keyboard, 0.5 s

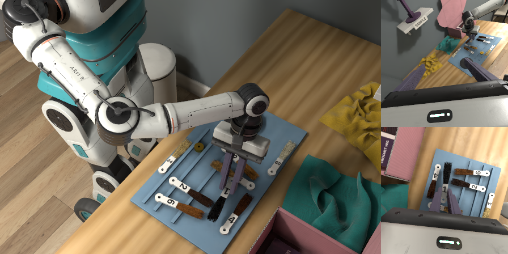R 93 977 567, -16 94 -31, -88 1 48, 18. L 208 654 1031, 32 60 -74, -95 21 -24, 128. Camera 1041, 0 79 61, 100 0 0

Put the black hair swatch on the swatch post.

R> d40 r42 w121 q35 x17
